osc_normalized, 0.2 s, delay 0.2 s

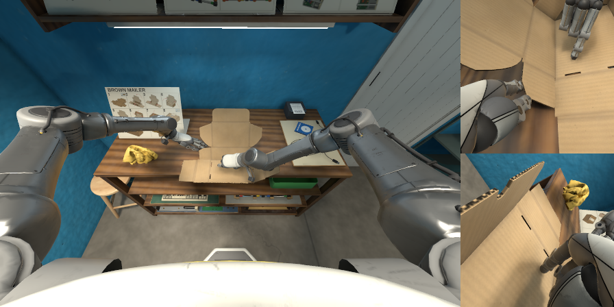R 590 5 833, 44 0 -90, 7 100 3, 73, tips 9 -10 132, 16 110 135, 6 47 80, -11 44 71. L 653 241 856, -21 8 -98, -43 89 17, 38, tips 30 -105 101, 29 -152 108, 5 -166 110, -19 -157 105. Base. Head 0 52. Camera 130 0 1543, 61 0 -79, 0 -100 0

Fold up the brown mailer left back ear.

[-0.001, 0.004, 0.001, 0.000, 0.000, 0.000, -0.11, 0.000, 0.000, 0.000, 0.000, 0.000, 0.000, 0.000, 0.000, 0.000, 0.000, 0.000, 0.000, -0.174, 0.009, 0.038, 0.037, -0.018, 0.092, 0.26, 0.000, 0.000, 0.000, 0.000, 0.000, 0.000, 0.000, 0.000, 0.000, 0.000, 0.000, 0.000, 0.001, 0.000, -0.001, 0.000, 0.000]
